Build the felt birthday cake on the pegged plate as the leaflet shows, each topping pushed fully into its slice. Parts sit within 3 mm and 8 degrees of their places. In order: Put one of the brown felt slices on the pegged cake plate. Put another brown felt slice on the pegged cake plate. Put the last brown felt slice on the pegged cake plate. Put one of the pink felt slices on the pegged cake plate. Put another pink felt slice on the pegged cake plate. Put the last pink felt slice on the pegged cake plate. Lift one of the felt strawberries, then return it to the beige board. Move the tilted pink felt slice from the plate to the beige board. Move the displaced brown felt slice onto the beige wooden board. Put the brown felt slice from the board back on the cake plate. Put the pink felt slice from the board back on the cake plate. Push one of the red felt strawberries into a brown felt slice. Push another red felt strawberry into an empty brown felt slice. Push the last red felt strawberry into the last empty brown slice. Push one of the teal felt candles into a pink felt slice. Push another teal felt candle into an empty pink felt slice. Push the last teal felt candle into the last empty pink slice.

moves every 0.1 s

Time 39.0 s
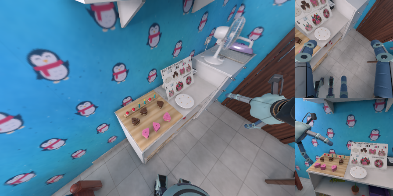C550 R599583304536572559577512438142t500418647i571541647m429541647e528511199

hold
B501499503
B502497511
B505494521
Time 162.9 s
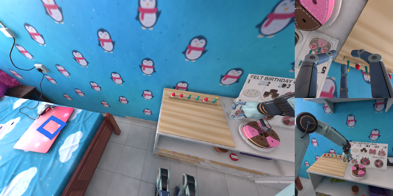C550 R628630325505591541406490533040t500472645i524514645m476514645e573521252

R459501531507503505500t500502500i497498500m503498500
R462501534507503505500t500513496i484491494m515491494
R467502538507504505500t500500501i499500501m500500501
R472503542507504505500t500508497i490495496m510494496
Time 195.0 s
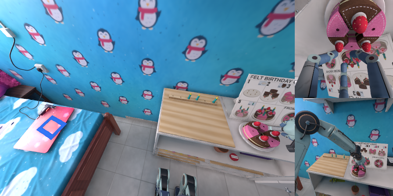C550 R667625297537583541464472589035t500475646i522513647m478512646e579520245

R464495527499489501500t500503500i497498500m503499500
R462500529499487501500t500507498i490494496m509495497
R461500530499487501500t500503500i497498499m502499500
R460500530500487501500t500510496i487492493m512493494
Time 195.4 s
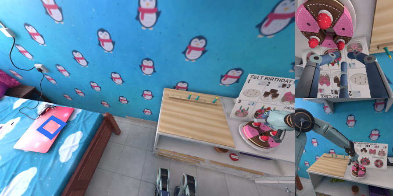C550 R653624308529584545451473583024t500479646i517510645m483510645e573518246

R460500530500487501500t500498501i503502502m497501502
R461500530501487500500
R462500530501488500500
R464500533501488500500t500498501
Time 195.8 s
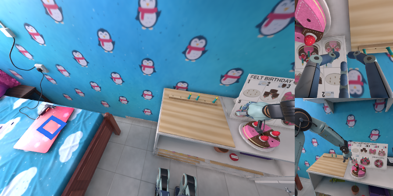C550 R633624323519584550434473571026t500478646i518511646m482510646e568517248

R468501536501487500500m499501500
R475503541502487500500
R482504544502488500500
R489505546502489500500
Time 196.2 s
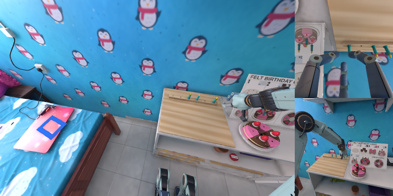C550 R622625341510583554422472557028t500478647i519511647m481511647e569521254

R495505544502490500500
R498504535503492500500
R499503524502495499500
R501501512501498499500
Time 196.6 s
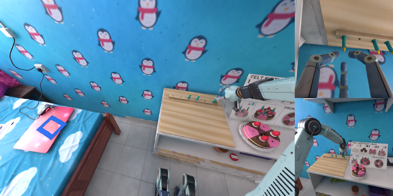C550 R620627356504582557416472546028t500478647i519511647m481511647e573527263

hold
R500500500
hold
hold
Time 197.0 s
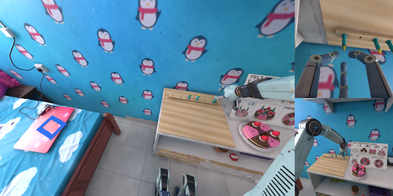C550 R620627358504582557416472546028t500478647i519511647m481511647e573528263

R500509500
R500518499501500501500
R500523500
R501523500
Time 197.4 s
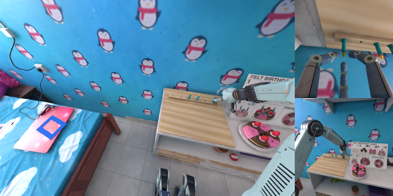C550 R620633357503581558416471546028t500478647i519511647m481511647e575530265

R500519500
R500514500t500505500i496497500m504498500
R500511500
R500509500t500505500m504498500
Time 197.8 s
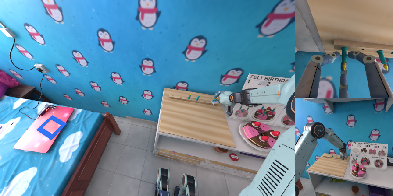C550 R620640357503581558416471546022t500481647i516509647m483510647e577533268

Rt500503499i496497498m504498498
Rt500501500i499500500m501500500
R500500500m501500500
Rt500504501i497498501m503498501
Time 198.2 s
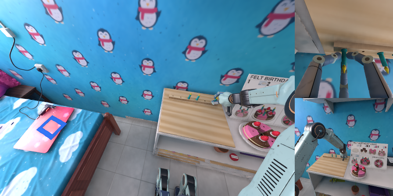C550 R620641357503581558416471546017t500484646i514508646m486509646e577534269

Rt500505500i496498500
Rt500505500i495497500m504497500
Rt500502499i497498499m502499499
Rt500505497i493496496m506496496
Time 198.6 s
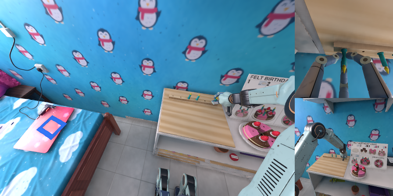C550 R620641357503581558416471546012t500487647i512507648m487508647e577534269

Rt500508495i490494493m510494493
Rt500509495i489493493m511494494
Rm509495495
hold
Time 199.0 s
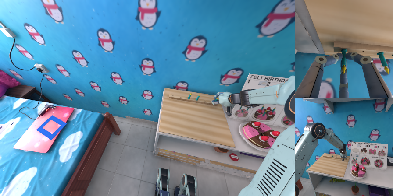C550 R620641357503581558416471546009t500488646i511506646m489506645e577534269

hold
R500488500
R500475499
R503463492499500500500
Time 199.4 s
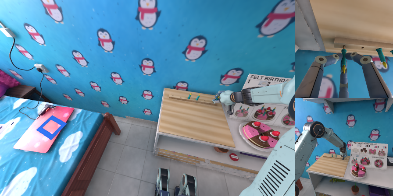C550 R620636357503581558416471546008t500488646i511506646m490506645e576531266

R507456486499499500500
R510452482499498500500
R510452480498498500500
R511452480498499500500
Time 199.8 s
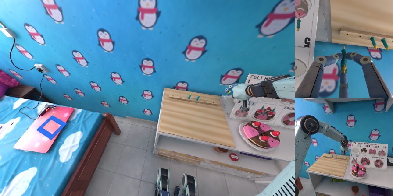C550 R624616350502582557415472544008t500488646i511506646m490506645e572523257

R511453479498498500500
R515459475498497500500
R521465470497497500500
R526478465497497500500
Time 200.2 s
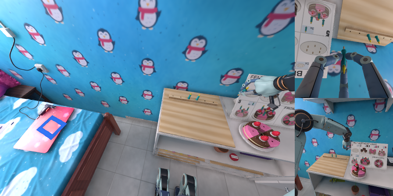C550 R631598339500584554413473542008t500488646i511506646m490506645e569518249

R530490462497497500500
R533504463496496500500
R534515466496496500500
R534525471497497500500
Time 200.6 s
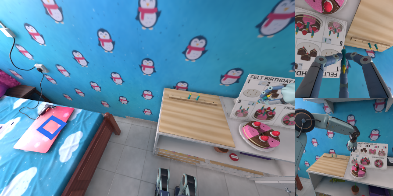C550 R644598322497587550411475539008t500488646i511506646m490506645e575519246

R533533476497497500500
R532537480497497500500
R531539481498498499500
R530539482498498499500i490493494m507496497
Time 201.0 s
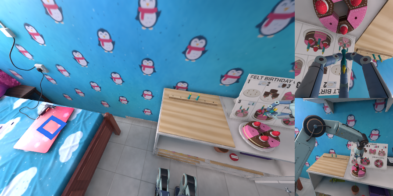C550 R658613312495588547410476536008t500488646i511506646m490506645e588526248

R528537483498498500500
R522529487498498500500
R515520491
R508509495
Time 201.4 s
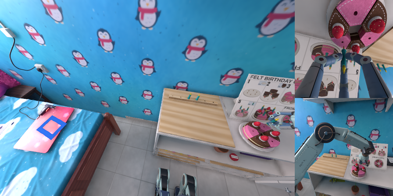C550 R667626306493589544409477533008t500488646i511506646m490506645e598534249

hold
R500500500
hold
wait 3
R500501500
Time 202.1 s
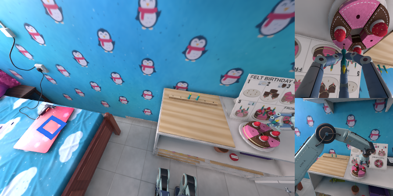C550 R668627306494589544409477534008t500488646i511506646m490506645e599534249

R499504501501499500500
R499506501502499500500
R500506501
R500505501501500500500
